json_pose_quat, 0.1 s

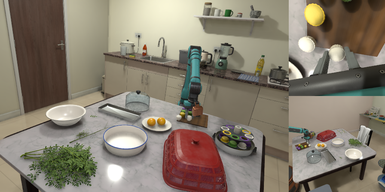R 612 255 53, 0 0 -100, -63 78 0, 39. Base. Camera 1876 662 654, -79 -51 -34, -57 82 9
{"arm": {"position": [0.612, 0.255, 0.053], "rotation": [0.000, -0.333, 0.943, 0.000], "gripper": 0.039}, "base": [0.000, 0.000, 0.000]}

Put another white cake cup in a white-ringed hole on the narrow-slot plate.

{"arm": {"position": [0.620, 0.290, 0.103], "rotation": [0.001, -0.333, 0.943, 0.000], "gripper": 0.037}}
